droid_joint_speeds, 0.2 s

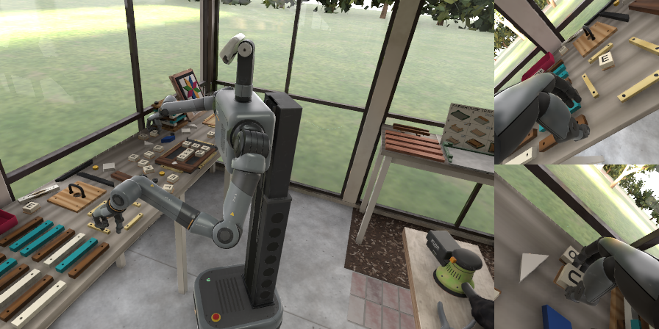R joints -25 67 13 79 61 -39 18, 380 -748 912, 0 -1 -100, 82 -57 1, 35, tips 17 21 123, 26 72 125, 6 72 124, -13 41 62. L joints 13 24 -24 111 29 -74 0, 551 121 934, 0 0 -100, -81 59 0, 45, tips 17 -16 124, 26 -77 125, 6 -77 125, -13 -40 67. Torso joints 746. Base. Camera 361 1064 1744, -27 -82 -51, -96 27 8

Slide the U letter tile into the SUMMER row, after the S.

[-0.48, 0.10, 0.46, 0.19, 0.88, -0.04, -1.08, 0.79, 0.000, 0.000, 0.000, 0.000, 0.000, 0.000, 0.000, 0.000, 0.000, 0.000, 0.000, -0.013, 0.01, -0.01, -0.01, -0.01, 0.00, 0.00, 0.00, 0.53, 0.000, 0.000, 0.000, 0.000, 0.000, 0.000, 0.000, 0.000, 0.000, 0.000, 0.000, 0.000, 0.000, 0.000, 0.000, 0.00]
